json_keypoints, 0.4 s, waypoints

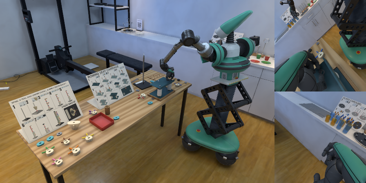R 547 -362 169, 27 22 -94, 64 -77 1, 34, tips 16 13 110, 15 80 110, 6 44 74, -10 40 66, -21 39 60. L 288 431 124, 0 0 -100, -20 98 0, 6, tips 18 -31 107, 18 -63 107, 7 -43 71, -10 -41 64, -21 -40 57. Base. Camera -1009 1512 940, 76 -43 -49, -49 -87 1
{"right": {"points": [514.4, -388.4, 281.8, 529.5, -341.6, 169.1, 564.0, -383.1, 169.4], "thumb": [15.5, 12.9, 109.7], "index": [15.2, 80.0, 110.3], "middle": [6.1, 43.8, 74.4], "ring": [-10.0, 40.0, 65.9], "little": [-21.0, 39.3, 59.6]}, "left": {"points": [288.0, 430.9, 243.6, 285.6, 443.6, 123.6, 290.9, 417.7, 123.7], "thumb": [18.3, -31.4, 106.8], "index": [18.2, -62.6, 107.2], "middle": [6.5, -43.2, 70.8], "ring": [-9.6, -40.5, 63.6], "little": [-21.1, -40.0, 57.2]}, "base": [0.0, 0.0, 0.000]}

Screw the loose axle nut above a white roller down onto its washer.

{"right": {"points": [514.3, -388.8, 281.6, 529.1, -341.7, 168.9, 564.1, -383.8, 169.2], "thumb": [15.6, 13.0, 109.7], "index": [15.2, 79.9, 110.2], "middle": [6.3, 43.7, 74.8], "ring": [-10.0, 40.1, 65.2], "little": [-21.5, 39.3, 58.9]}, "left": {"points": [285.9, 433.5, 243.7, 278.1, 439.5, 123.7, 293.8, 427.1, 123.8], "thumb": [17.3, -36.1, 106.0], "index": [18.2, -58.8, 107.2], "middle": [6.5, -43.2, 73.8], "ring": [-9.7, -40.5, 65.6], "little": [-21.2, -39.0, 59.2]}, "base": [-0.1, 0.1, -0.001]}
